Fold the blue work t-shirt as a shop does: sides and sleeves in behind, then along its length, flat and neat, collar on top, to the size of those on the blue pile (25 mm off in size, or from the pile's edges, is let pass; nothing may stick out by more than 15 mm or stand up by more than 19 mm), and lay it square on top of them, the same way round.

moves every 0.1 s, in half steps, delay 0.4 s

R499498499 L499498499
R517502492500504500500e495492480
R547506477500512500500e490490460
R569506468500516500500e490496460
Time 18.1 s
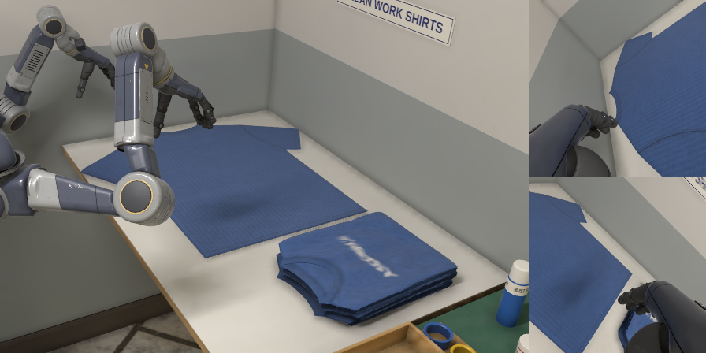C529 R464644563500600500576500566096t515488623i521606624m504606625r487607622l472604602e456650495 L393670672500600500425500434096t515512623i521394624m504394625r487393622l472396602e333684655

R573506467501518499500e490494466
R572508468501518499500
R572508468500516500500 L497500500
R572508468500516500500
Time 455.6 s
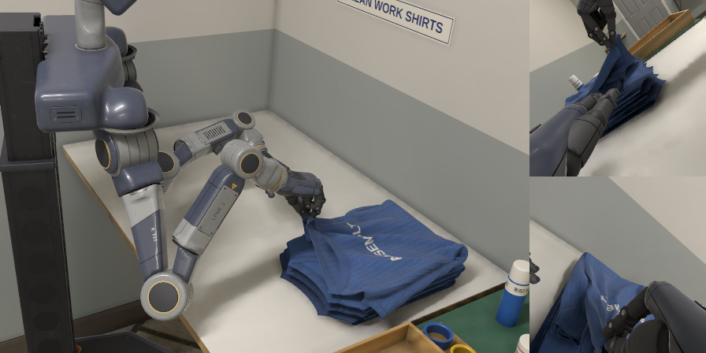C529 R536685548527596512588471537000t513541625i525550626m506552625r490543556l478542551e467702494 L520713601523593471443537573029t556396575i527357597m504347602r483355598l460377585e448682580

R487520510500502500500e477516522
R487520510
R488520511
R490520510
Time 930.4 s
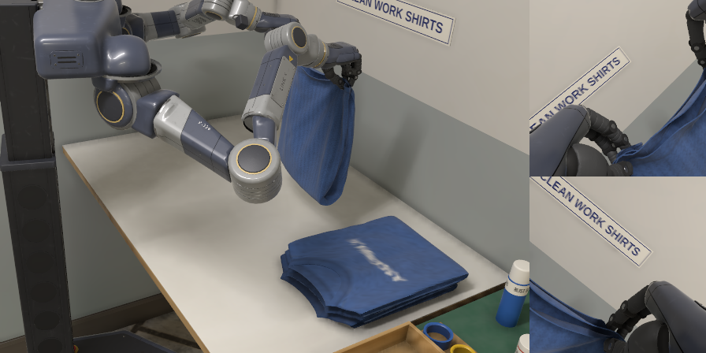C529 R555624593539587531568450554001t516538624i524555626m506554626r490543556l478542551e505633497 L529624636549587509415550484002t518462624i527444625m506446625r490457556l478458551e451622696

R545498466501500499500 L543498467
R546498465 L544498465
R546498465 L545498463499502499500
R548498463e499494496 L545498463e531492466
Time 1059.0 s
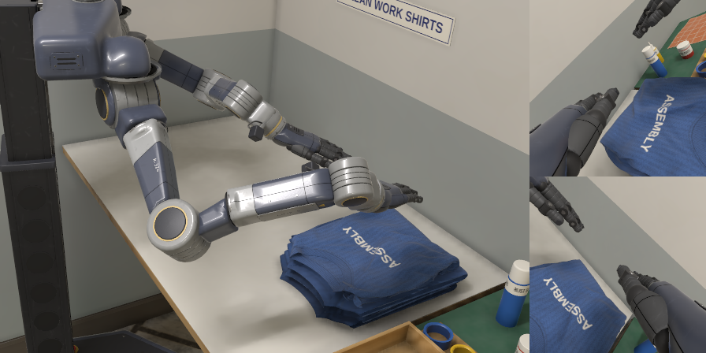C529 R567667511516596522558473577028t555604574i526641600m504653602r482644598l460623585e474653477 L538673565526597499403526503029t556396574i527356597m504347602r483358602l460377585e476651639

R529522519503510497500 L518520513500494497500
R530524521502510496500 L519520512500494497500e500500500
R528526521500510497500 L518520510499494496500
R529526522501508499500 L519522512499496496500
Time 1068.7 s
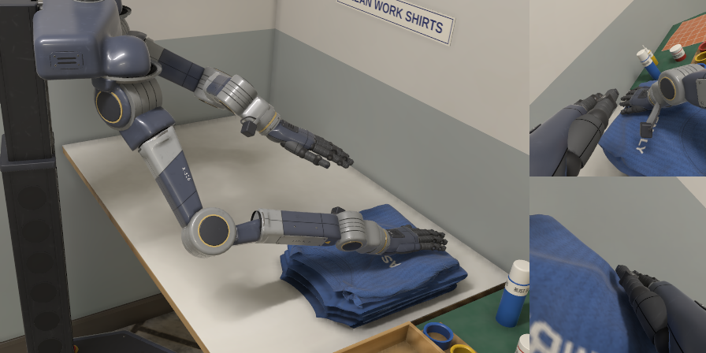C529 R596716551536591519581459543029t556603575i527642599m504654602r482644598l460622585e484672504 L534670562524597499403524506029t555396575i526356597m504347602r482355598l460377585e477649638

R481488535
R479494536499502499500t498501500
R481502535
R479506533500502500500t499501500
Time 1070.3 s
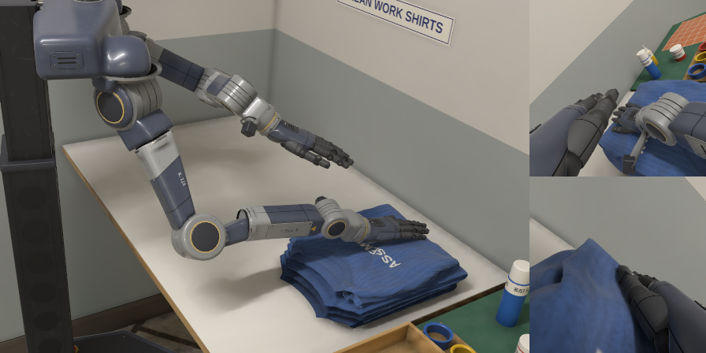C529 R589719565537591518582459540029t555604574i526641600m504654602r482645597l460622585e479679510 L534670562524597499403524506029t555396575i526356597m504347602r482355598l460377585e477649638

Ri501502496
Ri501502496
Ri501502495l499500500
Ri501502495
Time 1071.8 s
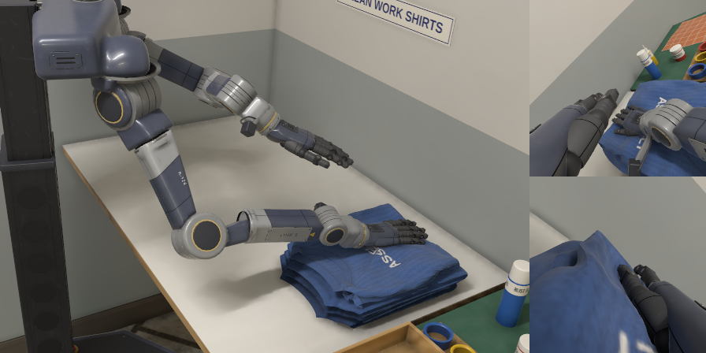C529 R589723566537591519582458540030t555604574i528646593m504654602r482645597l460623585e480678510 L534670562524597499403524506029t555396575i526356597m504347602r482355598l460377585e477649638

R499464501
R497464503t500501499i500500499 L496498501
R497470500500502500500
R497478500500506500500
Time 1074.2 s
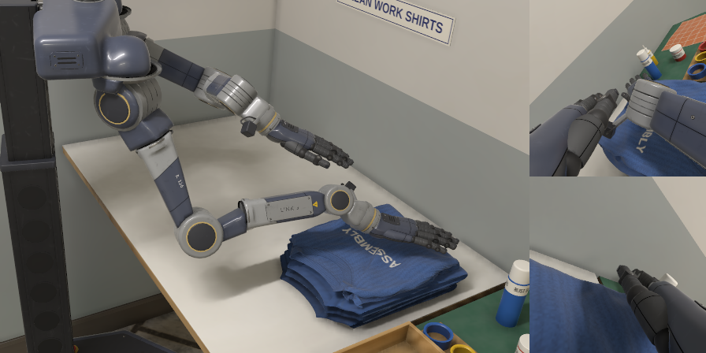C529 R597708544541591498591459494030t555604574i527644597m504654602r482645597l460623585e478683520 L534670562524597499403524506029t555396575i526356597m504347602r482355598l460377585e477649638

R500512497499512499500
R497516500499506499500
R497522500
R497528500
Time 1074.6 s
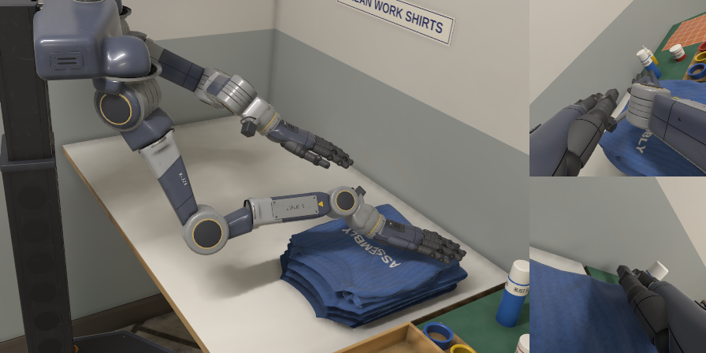C529 R600711540540592493590460483030t555604574i527644597m504654602r482645597l460623585e481681522 L534670562524597499403524506029t555396575i526356597m504347602r482355598l460377585e477649638

R499528501
R497530503
R497528503
R496526501
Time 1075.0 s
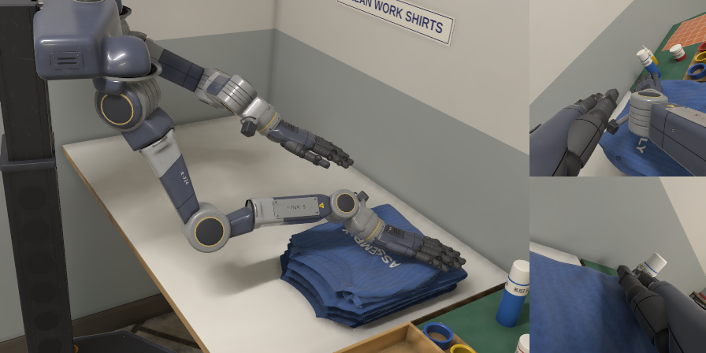C529 R600715539540591490589459478030t555604574i527644597m504654602r482645597l460623585e481682524 L534670562524597499403524506029t555396575i526356597m504347602r482355598l460377585e477649638

R496516501
Ri500499501
R497512500500500503500t501499501
R497510500i500498501
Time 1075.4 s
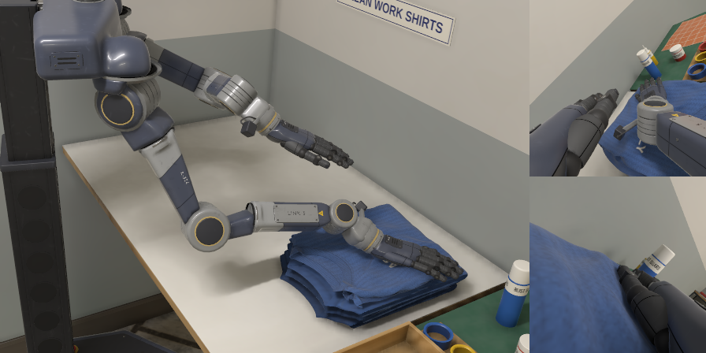C529 R600721539540591490589459478030t555604574i527644596m504654602r482645597l460623585e481682525 L534670562524597499403524506029t555396575i526356597m504347602r482355598l460377585e477649638

Rt502499501m500499500
hold
hold
Rt501499502i499499501
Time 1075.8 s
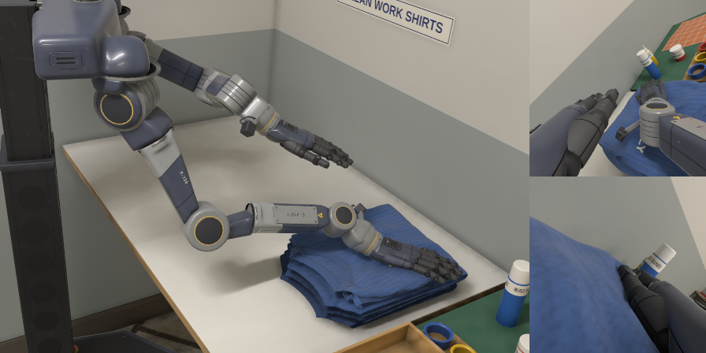C529 R600722539541591491588458478029t554604573i527644596m504654602r482645597l460623585e481682525 L533670562524597499403524506029t555396575i526356597m504347602r482355598l460377585e477649638

R496506498
R496498498i499499502
R496490498t502498501i500499502
R497482500i500500501
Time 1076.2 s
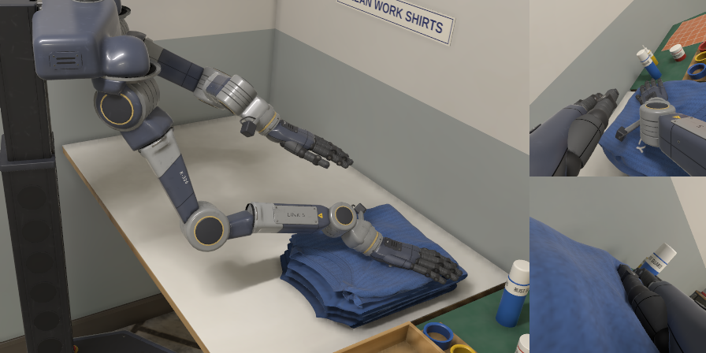C529 R600722539541591491588458478029t555604574i527643596m504653602r482645597l460623585e481682525 L533670562524597499403524506029t555396575i526356597m504347602r482355598l460377585e477649638

R497476500t500499501
R497472500
R496472501t499501500
R497474500i501500499
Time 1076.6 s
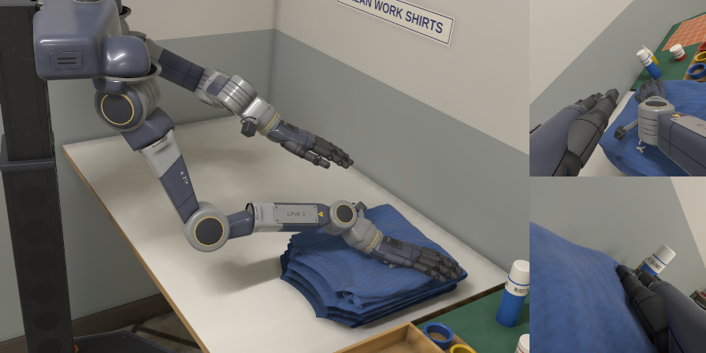C529 R600721539540591491589459478029t556603575i526643598m504653602r482645597l460623585e481682525 L534670562524597499403524506029t555396575i526356597m504347602r482355598l460377585e477649638

R496476498t499501499
R490480495t499501499
R480482491
R472484485
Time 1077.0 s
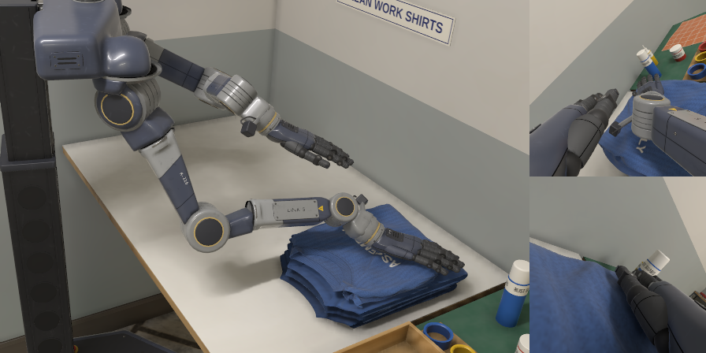C529 R600716539540591491589459479030t557603575i526643598m504653602r482645597l460623585e481682524 L534670562524597499403524506029t555396575i526356597m504347602r482355598l460377585e477649638

R469486482
R469494482
R469500482
R467506482
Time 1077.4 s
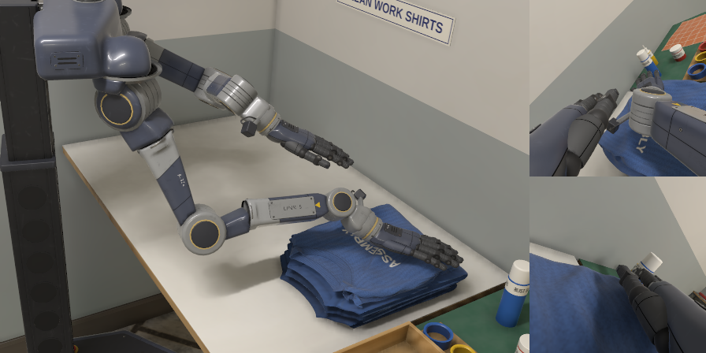C529 R597712537540591491589459478029t556604574i527643597m504653602r482645597l460623585e479683523 L534670562524597499403524506029t555396575i526356597m504347602r482355598l460377585e477649638

R471508484
R479510489
R487512495
R494516500
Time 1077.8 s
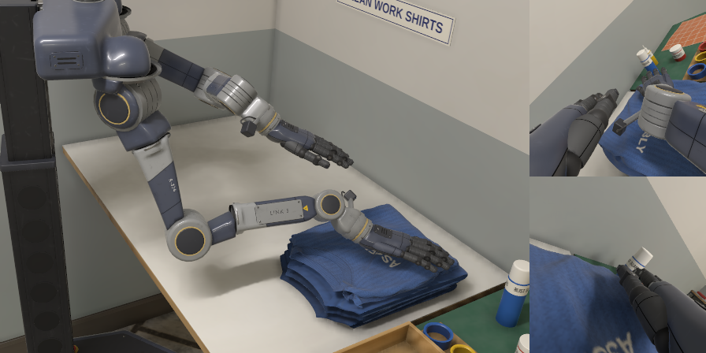C529 R591711533540591491589459478029t556604574i527643597m504653602r482645597l460623585e473686522 L534670562524597499403524506029t555396575i526356597m504347602r482355598l460377585e477649638

R497520500
R499522501
R499524501e502498496
R496524501
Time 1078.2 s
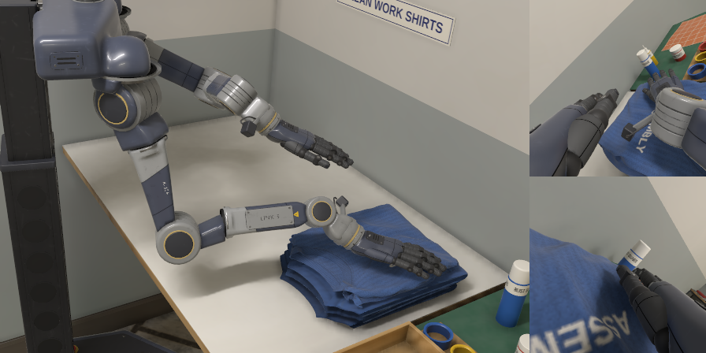C529 R587714531540591491589459479029t556604574i527643597m504653602r482645597l460623585e468688522 L534670562524597499403524506029t555396575i526356597m504347602r482355598l460377585e477649638

R497522500
R499522501
R499518501i499500501
hold
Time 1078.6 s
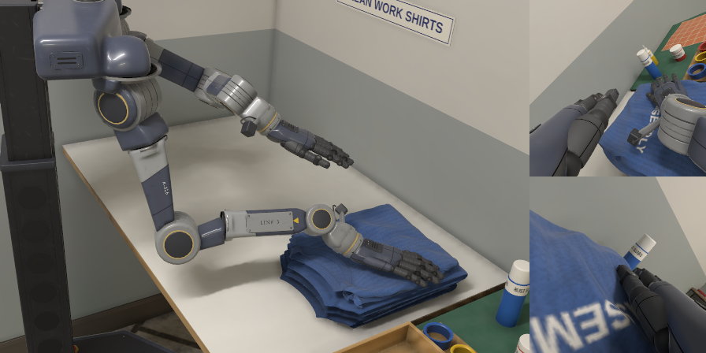C529 R588719531540591490589459478029t556604574i527643596m504653602r482645597l460623585e467688522 L534670562524597499403524506029t555396575i526356597m504347602r482355598l460377585e477649638

R496510501t500499502i499498503
hold
Rt500498503i500497504
Rt501498503i500497504
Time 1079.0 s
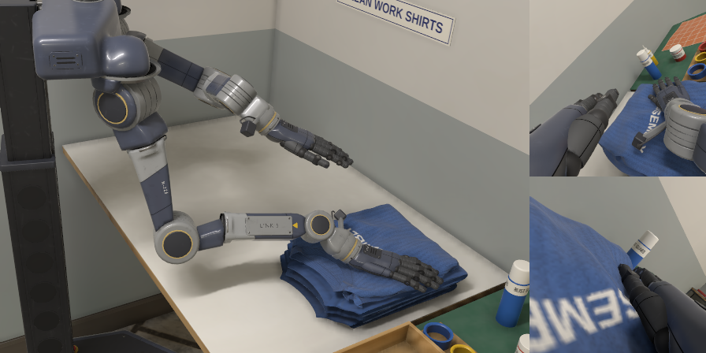C529 R588722531541591491588458478029t555605573i527645594m504653602r482645597l460623585e467688523 L533670562524597499403524506029t555396575i526356597m504347602r482355598l460377585e477649638

hold
Rt501498503i500496504
Rt501498503i500496504
R497506500t502497503
R497494500
R497482500
R496472501t501498502i500498503
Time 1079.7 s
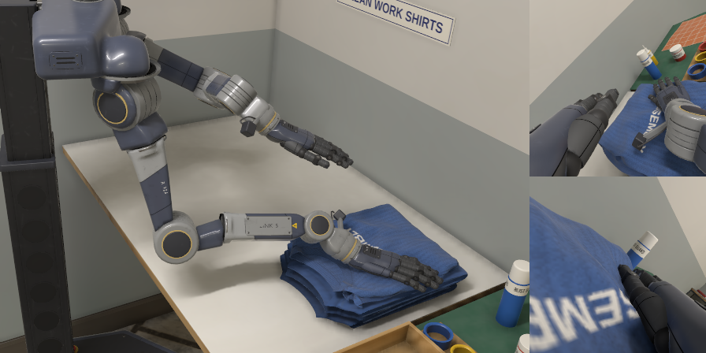C529 R588722531541591491588458478029t555605574i526644596m504653602r482645597l460623585e467688523 L533670562524597499403524506029t555396575i526356597m504347602r482355598l460377585e477649638

R496462501
R497456500499498501500t500500499i501500500
R496452498500494503500t499502498i500502498
R492450494500490503500i500502497
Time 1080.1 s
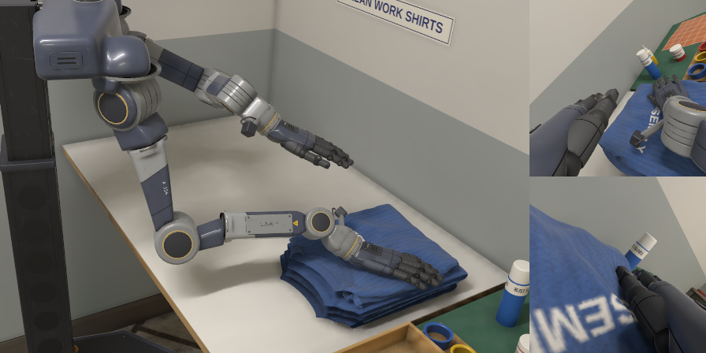C529 R588720531540591491588459478030t556602576i526642599m504653602r482645597l460623585e467688522 L534670562524597499403524506029t555396575i526356597m504347602r482355598l460377585e477649638

R488448490500486503500
R485448487501482504500
R483450485501482504500i500499500
R483456485500480503500i500499500e501490469
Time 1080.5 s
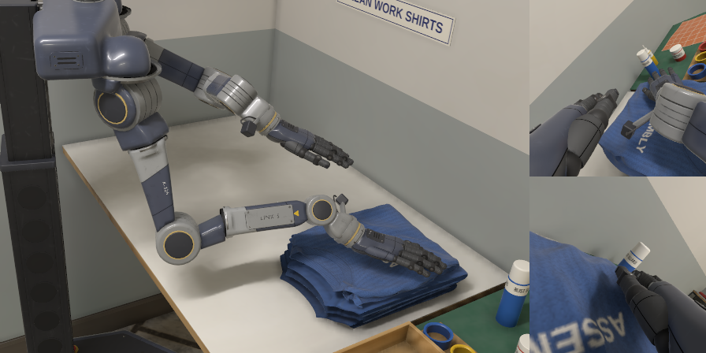C529 R587711531539592492590460481030t556603575i527643598m504653602r482645597l460623585e468688521 L534670562524597499403524506029t555396575i526356597m504347602r482355598l460377585e477649638

R482458487500478503500i500503496e502490465
R482456484500476503500
R481456485500476503500
R481456485499476501500l501500500
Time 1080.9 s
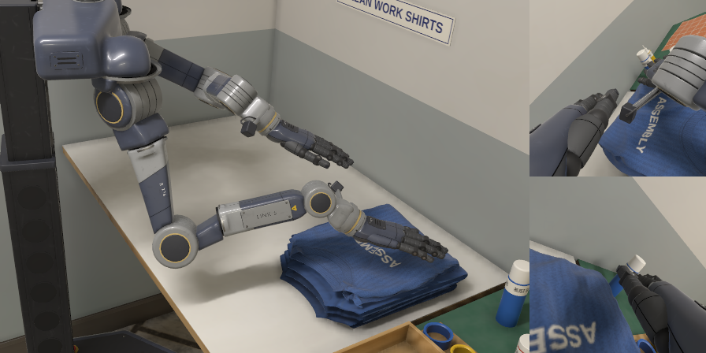C529 R584700528537593497593463493027t556604575i526640602m504653602r482645597l460623585e468687517 L534670562524597499403524506029t555396575i526356597m504347602r482355598l460377585e477649638

R481456485499474501500
R481458485498474504500
R481458485498474504500
R479458484500474503500
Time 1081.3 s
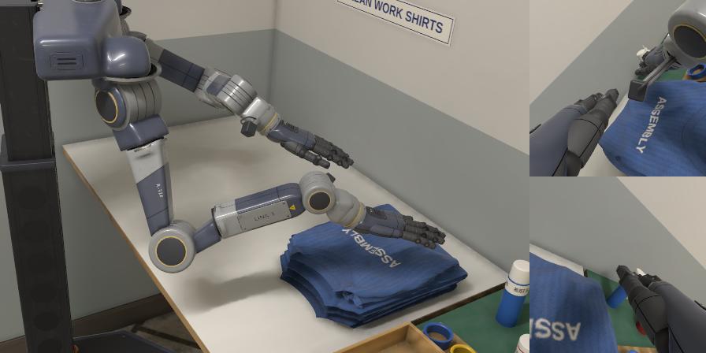C529 R581691524535593503593464510028t556604575i526640601m504653602r482645597l460623585e468685510 L534670562524597499403524506029t555396575i526356597m504347602r482355598l460377585e477649638

R479460484500476503500
R479464484500476503500
R479464484500476503500
R479466484500476503500
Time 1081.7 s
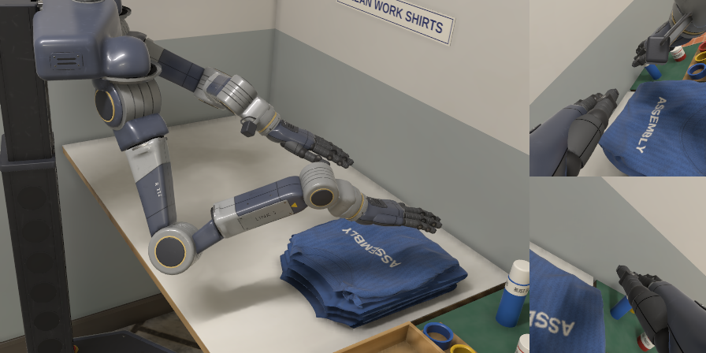C529 R577682521532594508590467529028t556604575i526640601m504653602r482645597l461623585e470681503 L534670562524597499403524506029t555396575i526356597m504347602r482355598l460377585e477649638

R478468485498476504500
R478470485498476504500
R479472484500476503500e509472472
R481476485500478503500
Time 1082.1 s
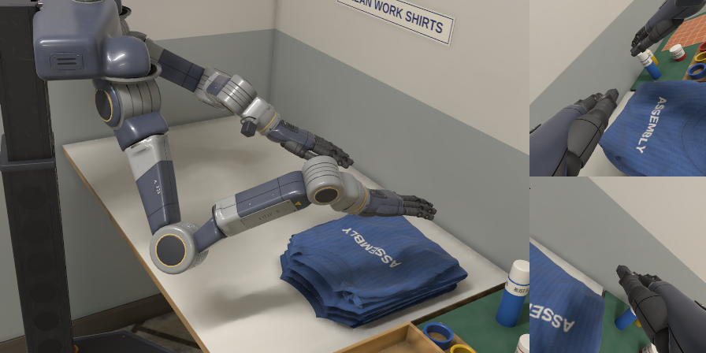C529 R572675517529595513584468545028t556604575i526640601m504653602r482645597l461623585e472676497 L534670562524597499403524506029t555396575i526356597m504347602r482355598l460377585e477649638

R481480485499480501500
R479482487499480501500
R481484488500480503500
R483486488500482503500
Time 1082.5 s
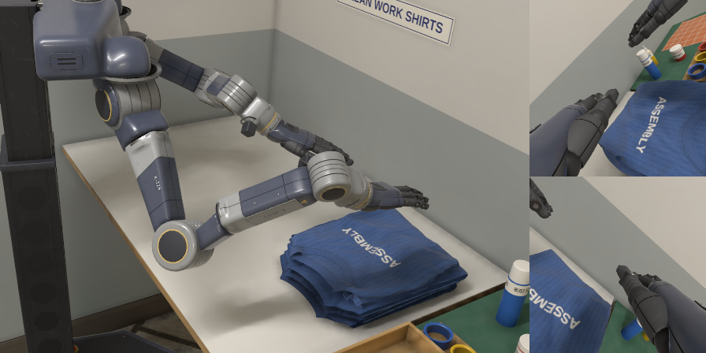C529 R568669514524596517574471560028t556604575i526640601m504653602r482645597l461623585e474670491 L534670562524597499403524506029t555396575i526356597m504347602r482355598l460377585e477649638

R483488488500482503500
R482490490499484501500
R483492491499486501500
R486492491499488501500
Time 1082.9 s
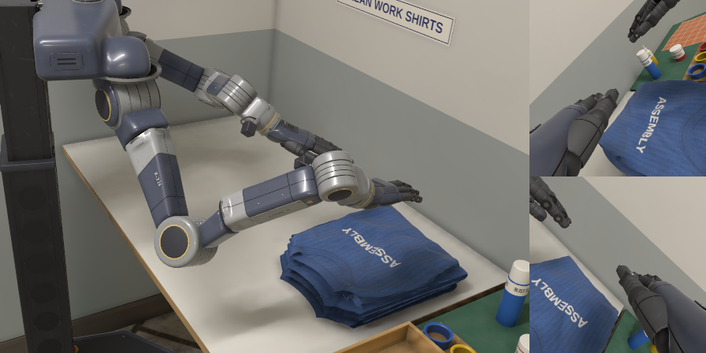C529 R564665511520596520565472571028t556604575i526640601m504653602r482645597l461623585e476666487 L534670562524597499403524506029t555396575i526356597m504347602r482355598l460377585e477649638

R487494493499490501500
hold
R496496501500498500500
hold
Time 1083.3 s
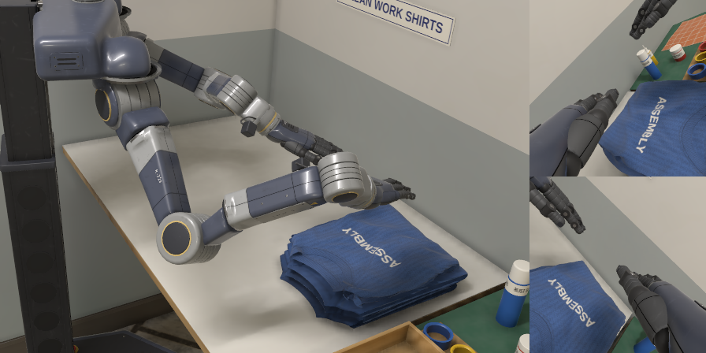C529 R561664508516596521556473578028t556604575i526640601m504653602r482645597l461623585e478663485 L534670562524597499403524506029t555396575i526356597m504347602r482355598l460377585e477649638

hold
R499506501500502500500 L499506501
R500514500499504501500 L501512501500498500500
R501520501499506501500 L503516503500496500500
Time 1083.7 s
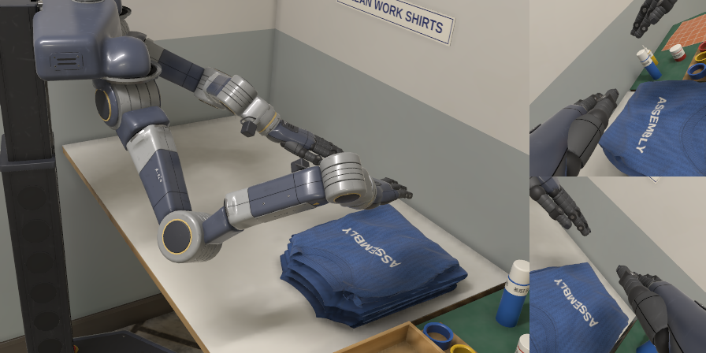C529 R560663507515597522553474580028t556604575i526640601m504653602r482645597l461623585e478662485 L534670562524597499403524506029t555396575i526356597m504347602r482355598l460377585e477649638

R501522501500508500500 L504518502500496500500
R500524503500508500500 L504522502500496500500
R500524503499508501500 L504522502499496501500e499502499
R501526501499508501500 L506522503499496501500
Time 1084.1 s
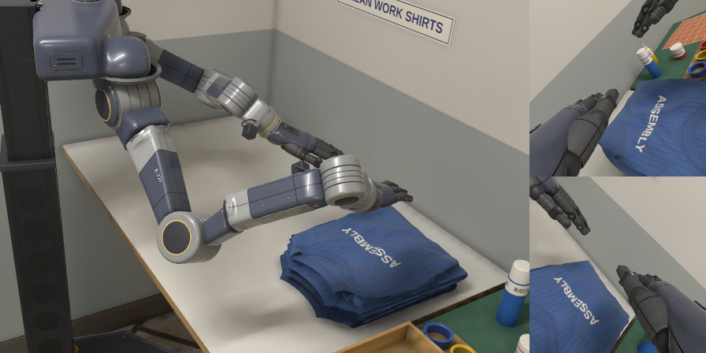C529 R561665507515597521555475579028t556604575i526640601m504653602r482645597l461623585e478662485 L534671562524597499403524505029t555396575i526356597m504347602r482355598l460377585e477650638

R501528501499508501500 L506524503500496500500
R503530503499510501500 L504528502500496500500
R503530503497510500500e487514507 L504528502500494500500
R501532501497510500500e486514505 L506528500501494501500
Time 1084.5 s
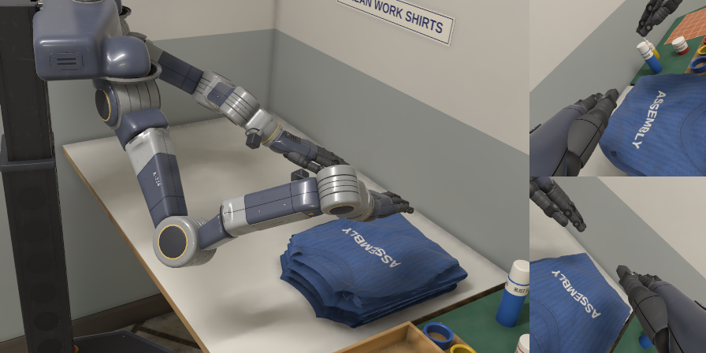C529 R561671507515597520560475576028t556604575i526640601m504653602r482645597l461623585e476666487 L536677562523597499403523502029t555396575i526356597m504347602r482355598l460377585e476651637

R500534503499510501500 L504528499501496501500
R501536504499510501500 L504528499499496501500
R503534506499510501500 L503530500499494501500
R503534506499512501500 L503530500500494500500
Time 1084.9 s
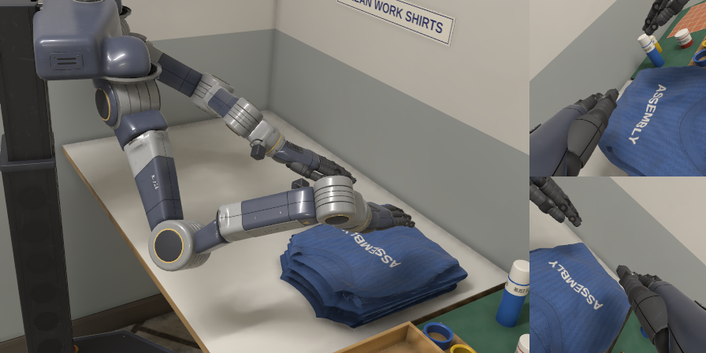C529 R563678508515597517566477572028t556604575i526640601m504653602r482645597l461623585e473669489 L537683562522597500403522499029t555396575i526356597m504347602r482355598l460377585e475653636

R501536504497512500500 L503530497500494500500
R500536506499510499500 L502530496500494500500
R501534507500508500500 L502530496499494501500
R503534509499506501500 L503530494499494501500e499498484
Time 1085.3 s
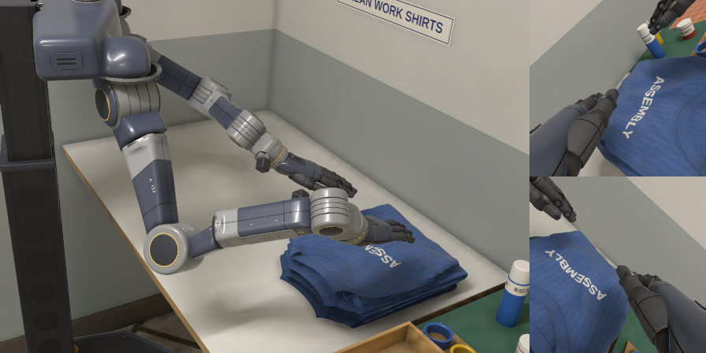C529 R563686508515598515572479567028t556604575i526640601m504653602r482645597l461623585e470673491 L539690562521598501402521495029t555396575i526356597m504347602r482355598l460377585e474655634

R503536509499506501500 L504528496500492500500
R501536507499508501500 L502526496500492500500
R501534507500508500500 L500528494500494500500
R498532507499506499500 L500528497500494500500
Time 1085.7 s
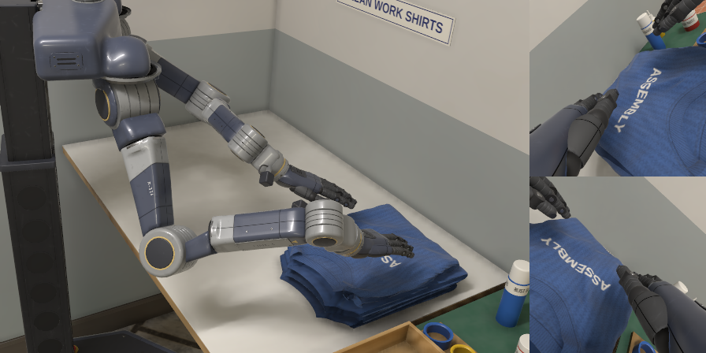C529 R564695509516598513576479561028t556604575i526640601m504653602r482645597l461623585e468677495 L540697561520598502402520490029t555396575i526356597m504347602r482355598l460377585e473657631

R500530506497506500500 L499528499499494501500
R498530504 L500526500
R497528503500502500500 L499526501500498500500
R497528500 L499526501
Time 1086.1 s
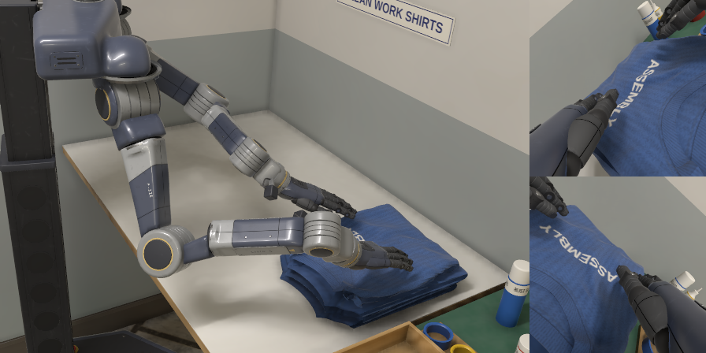C529 R565703510516598512580480557028t556604575i526640601m504653602r482645597l461623585e466680498 L541703559520598503403520485029t555396575i526356597m504347602r482355598l460377585e472657627

R497526500 L496524501
R499522501e496500498 L496522501
R499520501 L497520500
R497518500 L499518501
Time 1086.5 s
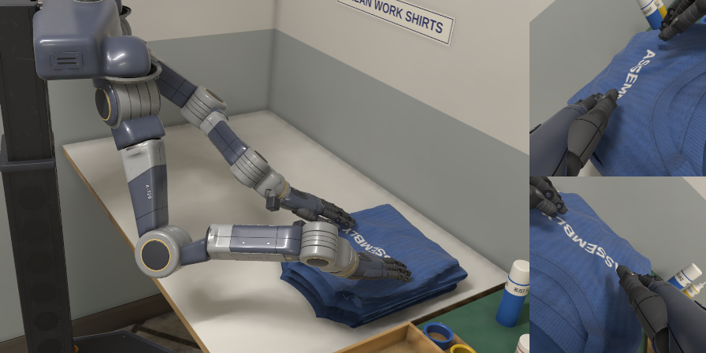C529 R565710511516598511581481555028t556604575i526640601m504653602r482645597l461623585e464682501 L541710559518598503403519483029t555396575i526356597m504347602r482355598l460377585e471659625

R497516503 L499516501
R497510503i501503496 L497510503
Ri501500499m500500501
Ri501500498r500499501
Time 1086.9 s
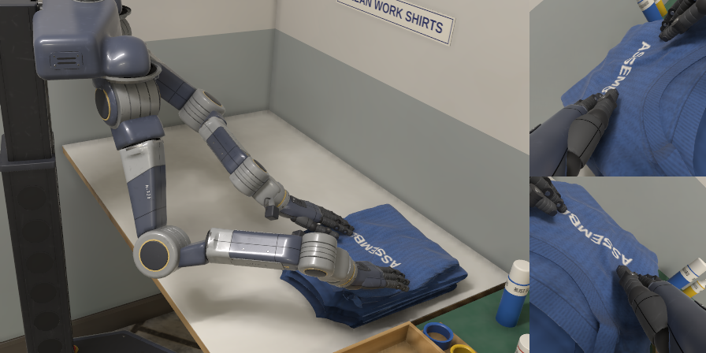C529 R565715511516598511581481555028t556604575i526641601m504653602r482645597l461623585e463682501 L541715559519598503403519483029t555396575i526356597m504347602r482355597l460377585e470660624

Ri501501498m500499502
Ri501501497 L499500501i501501500m501501502
R496502501i501504492 Lr500501501
R494502503i501501495 L497500503
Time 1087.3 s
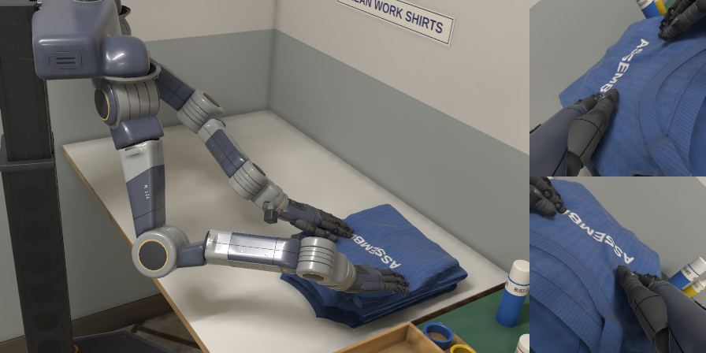C529 R565716511517598511581480555029t556604575i526641600m504654601r482646597l461623585e463683502 L541716559519598503403520483030t555396575i526356597m504346601r482355597l460377585e469661623

R493502504i501504492r500499502 L497500506m500502502
R493502504i501501498m501498502 Lm500502502r500501501
R491500503i500500501r500498502 L496500507
R491500503499502501500i499497505m501497503r500499500 L496500507499502501500r500501501
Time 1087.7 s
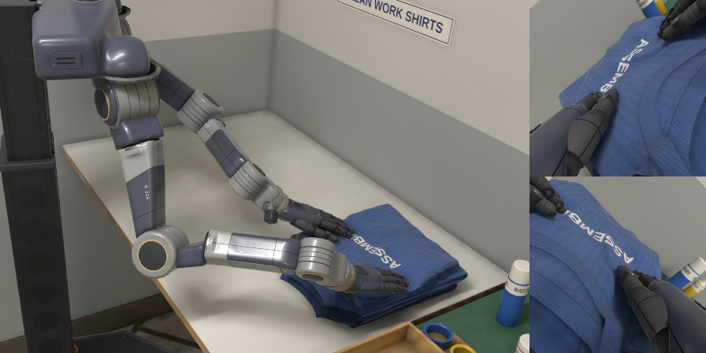C529 R565716511517598511581480555030t556604575i527643597m504654601r482645597l461623585e463683502 L541716559519598504404520483030t555396575i527357597m505346601r482355597l460377585e469661623

R493500504i499497505 L496500507m499502502
R493500504m501497504r500499501 L496500507i499500501
R491500503i500500501 L497500506
R491500503 L497500506r499500501
